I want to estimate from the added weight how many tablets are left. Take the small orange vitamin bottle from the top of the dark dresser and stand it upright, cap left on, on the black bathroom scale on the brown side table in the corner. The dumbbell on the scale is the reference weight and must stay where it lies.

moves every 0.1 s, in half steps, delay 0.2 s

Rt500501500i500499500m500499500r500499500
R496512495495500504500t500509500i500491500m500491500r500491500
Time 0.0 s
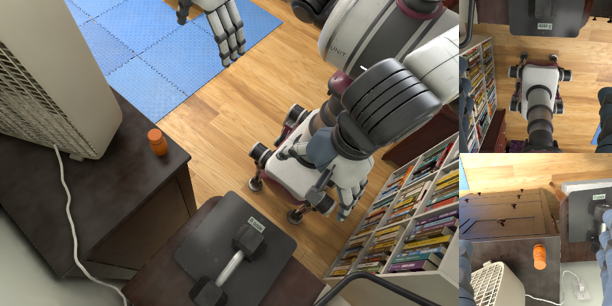C563 R495599368500600500575500433126t500425645i523574647m500574647r477574647e505563444 L547615296500600500425500566126t500576645i523426647m500426647r477426647e616548334

R488530486489500509500t500512500i500488500m500488500r500488500
R479552478482500516500t500511500i500489500m500489500r500489500
R471568472476500521500t500509499i500490499m500490499r500490499
R468578469471500525500t500507499i500489499m500489499r500489499
R466582466471500527500t500506500i500489500m500489500r500489500
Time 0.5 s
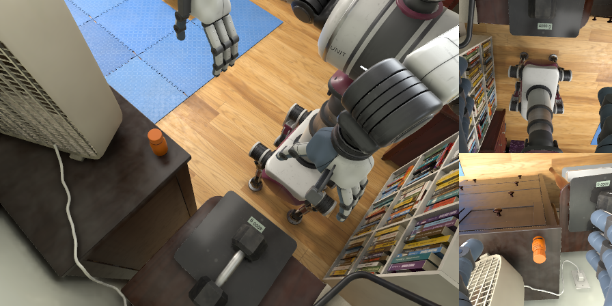C563 R492607365492599491575500433108t500436646i523561647m500561647r477561647e503565447 L547615296500600500425500566126t500576645i523426647m500426647r477426647e616548334

R466584466471500527500t500506500i500489500m500489500r500489500
R467584465470500526500t500507500i500494500m500494500r500494500
R469582466471500525500t500508500i500495500m500495500r500495500e474546519
R470578468473498523500t500509500i500498500m500498500r500498500e475544511
R474566472476498521500t500502500i500496500m500496500r500496500
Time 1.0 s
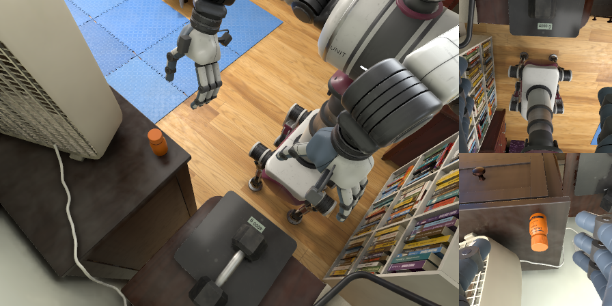C563 R482629355469589466574500433085t500445645i523547647m500547647r477547647e498574454 L547615296500600500425500566126t500576645i523426647m500426647r477426647e616548334

R480552480480500517500t500511500i500492500m500492500r500492500
R488532486488500510500t500502500i500499500m500499500r500499500
R495514494t500510499i500497500m500497500r500497500
Rt500500499i500504500m500504500r500504500
hold
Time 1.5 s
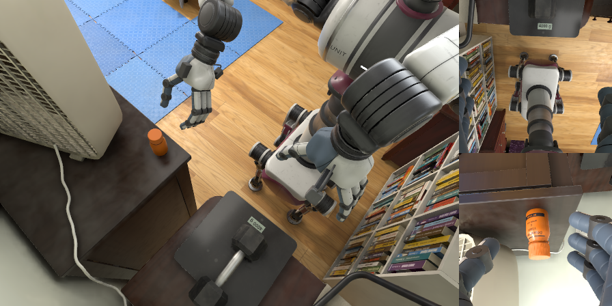C563 R477642349458577453575500433071t500453646i523541647m500541647r477541647e494583455 L547615296500600500425500566126t500576645i523426647m500426647r477426647e616548334

Rt500501500i500499500m500499500r500499500
R492506491t500505500i500495500m500495500r500495500
R482518479i500495500m500495500r500495500
R470530465t500505500i500495500m500495500r500495500
R458538454t500505500i500496500m500496500r500496500
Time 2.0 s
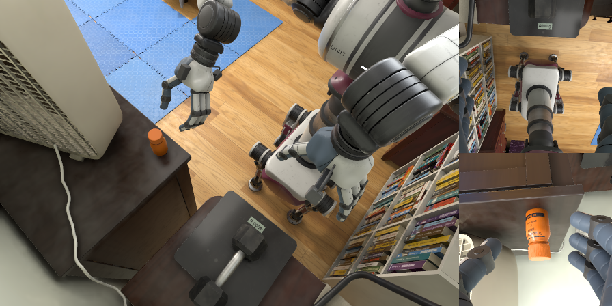C563 R476643348457577452575500434067t500457645i523541647m500541647r477541647e493583454 L547615296500600500425500566126t500576645i523426647m500426647r477426647e616548334

R459540451t500507500i500496500m500496500r500496500
R464536457498500501500t500503500
R473526468t500508499i500496499m500496499r500496499
R482518479t500499500i500499500m500499500r500499500
R490510488
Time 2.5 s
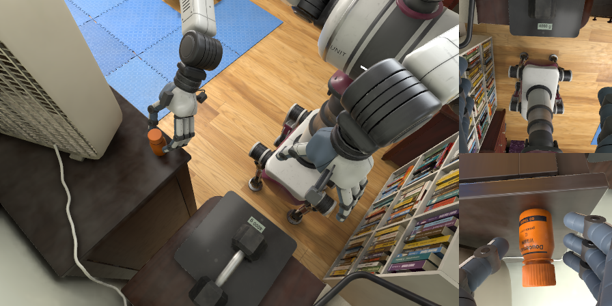C563 R466653337457577452575500433055t500463645i523536647m500536647r477536647e490584441 L547615296500600500425500566126t500576645i523426647m500426647r477426647e616548335

hold
Ri500501500m500501500r500501500
Rt500499500
Rt500501500i500499500m500499500r500499500
Rt500509500i500491500m500491500r500491500
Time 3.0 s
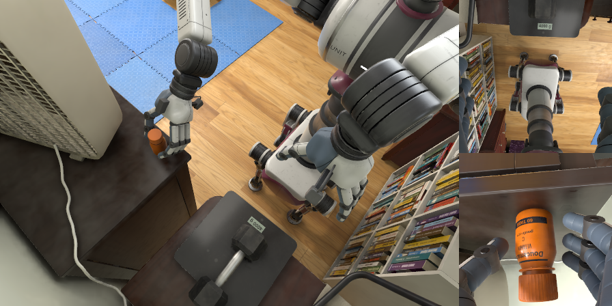C563 R464655334457577452575500433055t500463645i523536647m500536647r477536647e490585438 L547615296500600500425500566126t500576645i523426647m500426647r477426647e616548334

Rt500512500i500488500m500488500r500488500
Rt500512500i500488500m500488500r500488500
Rt500505500i500497500m500497500r500497500
Rt500503499i500499499m500499499r500499499
Rt500506498i500499499m500496499r500499499
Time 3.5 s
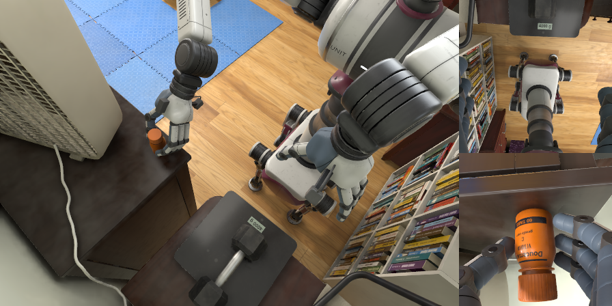C563 R464655335457576452575500433038t500471645i523526647m500527647r477526647e490585438 L547615296500600500425500566126t500576645i523426647m500426647r477426647e616548334

Rt500509497i500496499m500494498r500496499
hold
Rt500509498i500496500m500492499r500496500
R500498500i500496499m500490498
R500492500r500498500
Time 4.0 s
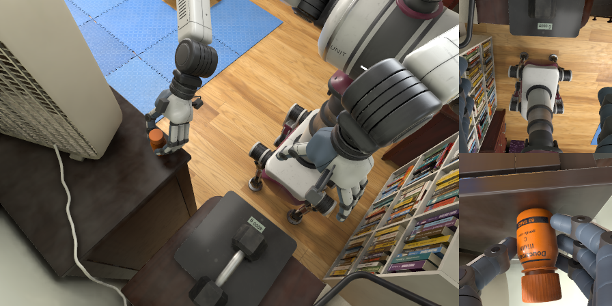C563 R464655335457576452575500433035t500475644i523523646m500527646r477522646e490585438 L547615296500600500425500566126t500576645i523426647m500426647r477426647e616548334

R500482500t500508498i500495499m500489498r500498500
R505468496
R516454491
R538456480500496500500
R565470466500490500500
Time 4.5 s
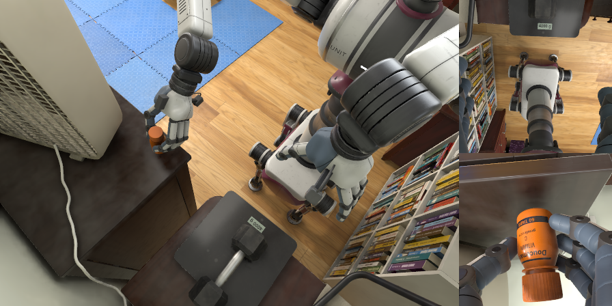C563 R465650334457576452575500433034t500475644i523522646m500527647r477519646e490583438 L547615296500600500425500566126t500576645i523426647m500426647r477426647e616548334

R583488456500488500500
R590500452500486500500
R590514452500486500500
R589526456500486500500
R581544463500486500500
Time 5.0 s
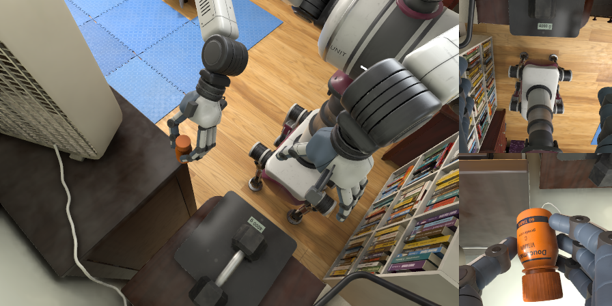C563 R484645324461576448581500441034t500475644i523522646m500527647r477519646e494577430 L547615296500600500425500566126t500576645i523426647m500426647r477426647e616548335

R569564470499484498500e494528447
R556580479500484497500e470570462
R541592489500484497500e457604474
R530598495500486500500e457612484
R529600497498486501500e467604486
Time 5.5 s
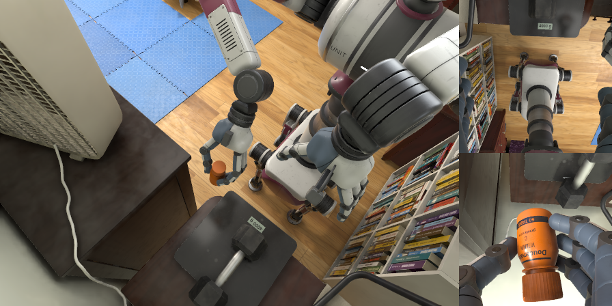C563 R503661315469577444588500452034t500475644i523522646m500527647r477519646e493582416 L547615296500600500425500566126t500576645i523426647m500426647r477426647e616548335

R531600497497486500500m500488497e477602488
R529600497499488498500e486600486
R527600498500492500500e491602487
R526600496e498610486
R523600496e505610490
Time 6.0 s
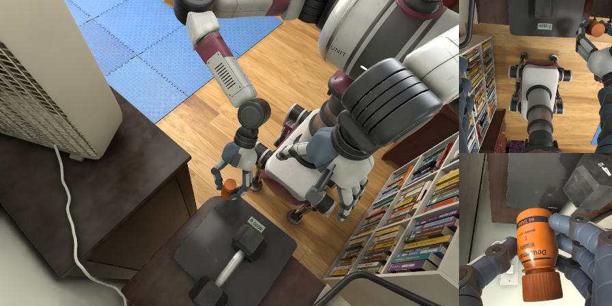C563 R511688314476577441593500462034t500475644i523522646m500527647r477519646e485610411 L547615296500600500425500566126t500576645i523426647m500426647r477426647e616548334

R520602499e510604494
R514592498e514596501
R509578498e516590510
R503558500e514570514
R501542502e512548511
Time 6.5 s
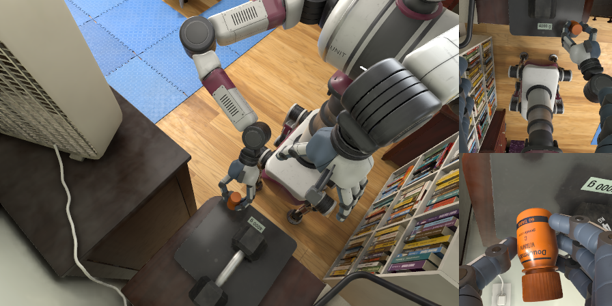C563 R516711313476577440593500463034t500475644i523522646m500527647r477519646e487638409 L547615296500600500425500566126t500576645i523426647m500426647r477426647e616549335

R501522502e506526508
R500508500
hold
hold
hold
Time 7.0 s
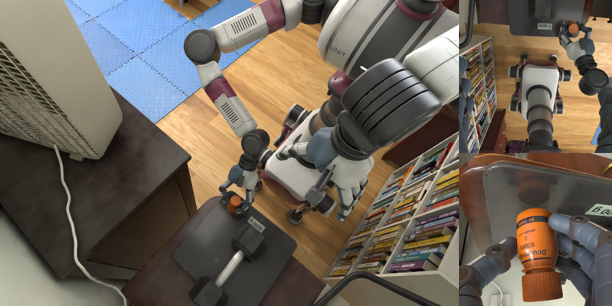C563 R517721313476577440593500463034t500475644i523522646m500527647r477519646e490650411 L547615296500600500425500566126t500576645i523426647m500426647r477426647e616548334

R500502500
R500506500e504512505
R501510502e506520508
R501512502e506522508
R500512500e506520508
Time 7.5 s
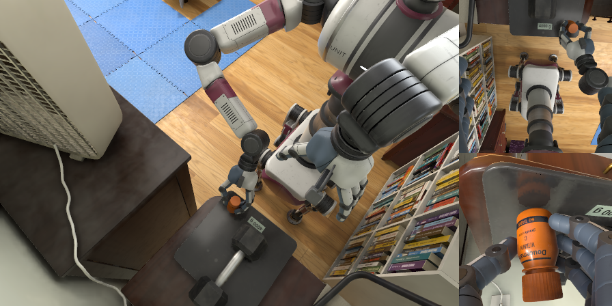C563 R516722313476577440593500463034t500475644i523522646m500527647r477519646e490650411 L547615296500600500425500566126t500576645i523426647m500426647r477426647e616548334

R500512500e506520508
R500510500e506520508
R501512502e506520508
R500498500e499494498
hold
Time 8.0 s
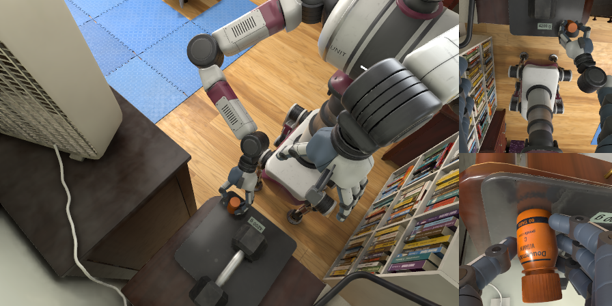C563 R517725313476576440593500463034t500475644i523522646m500527647r477519646e492656413 L547615296500600500425500566126t500576645i523426647m500426647r477426647e616548334

hold
hold
hold
hold
Rt500505499i500498499m500493498
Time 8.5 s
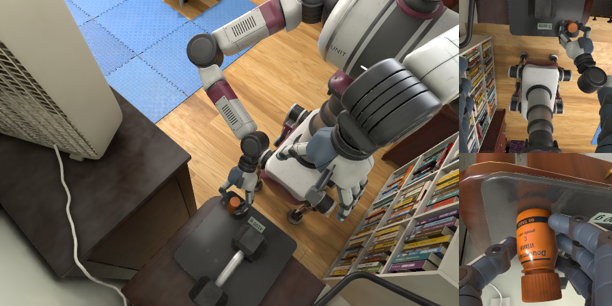C563 R517724313476577440593500463034t500475644i523522646m500527647r477519646e491655413 L547615296500600500425500566126t500576645i523426647m500426647r477426647e616548334

Rt500501500i500499500m500499500
Rt500499500i500501500m500501500r500501500
Rt500498500i500503500m500503500r500503500
Rt500497500i500504500m500503500r500505500
Rt500494500i500508500m500506500r500510500
